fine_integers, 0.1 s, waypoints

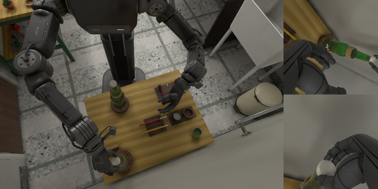R 698 35 324, -2 33 -94, 100 9 1, 24, tips 15 22 104, 21 58 105, 6 58 105, -9 36 47, -18 35 43. L 491 222 351, 41 -91 10, -47 -12 88, 44, tips 12 -11 105, 20 -67 106, 5 -68 105, -8 -34 55, -18 -33 50. Base. Camera 692 121 998, -36 3 -93, 3 100 2
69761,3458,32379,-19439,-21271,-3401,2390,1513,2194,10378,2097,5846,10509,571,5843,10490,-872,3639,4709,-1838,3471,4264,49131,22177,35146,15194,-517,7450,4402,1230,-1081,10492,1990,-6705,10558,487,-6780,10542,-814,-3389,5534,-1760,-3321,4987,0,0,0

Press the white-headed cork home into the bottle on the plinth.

69885,3374,32381,-15660,-23837,-2721,957,1670,5367,8984,1766,4015,9897,415,4174,9795,-882,3660,4701,-1798,3473,4305,49176,22182,35108,15159,-537,7415,4412,1243,-1053,10493,1988,-6674,10559,483,-6792,10541,-823,-3391,5454,-1789,-3322,4936,43,-45,-1
